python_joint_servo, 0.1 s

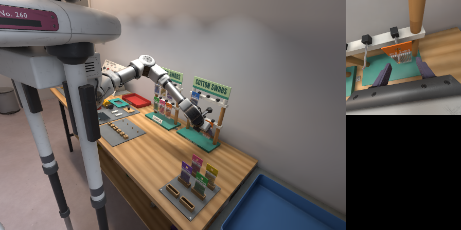R joints -1 105 114 111 133 69 72, 689 -396 898, 67 -23 -71, -32 -95 0, 65. Torso joints 661. Base. Camera -168 -572 1404, 81 37 -45, 46 -88 10
arm.servo_j([-0.014, 1.831, 1.996, 1.940, 2.322, 1.200, 1.251])
arm.gripper.move(0.065)
torso.move(0.661)
base.move(0.000, 0.000, 0.000)

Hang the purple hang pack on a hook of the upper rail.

arm.servo_j([-0.006, 1.847, 1.981, 2.058, 2.327, 1.288, 1.166])
